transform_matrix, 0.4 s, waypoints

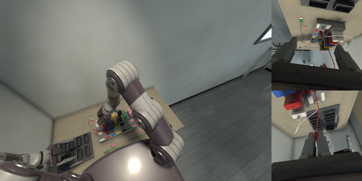R 380 79 250, 3 55 -83, -100 5 -1, 11. L 297 281 193, 16 -67 -73, 99 8 13, 94. Base. Camera 13 -30 910, 61 -26 -75, -39 -92 0
right matrix: -0.034 -0.999 0.035 0.380 -0.833 0.047 0.552 0.079 -0.553 -0.011 -0.833 0.250; gripper: 0.011
left matrix: 0.028 0.987 0.156 0.297 0.742 0.084 -0.665 0.281 -0.670 0.134 -0.730 0.193; gripper: 0.094
base: 0.000 0.000 0.000

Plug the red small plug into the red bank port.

right matrix: 0.005 -1.000 -0.006 0.432 -0.711 -0.008 0.703 0.119 -0.703 0.000 -0.711 0.224; gripper: 0.006
left matrix: 0.028 0.988 0.155 0.298 0.741 0.084 -0.666 0.282 -0.671 0.133 -0.730 0.192
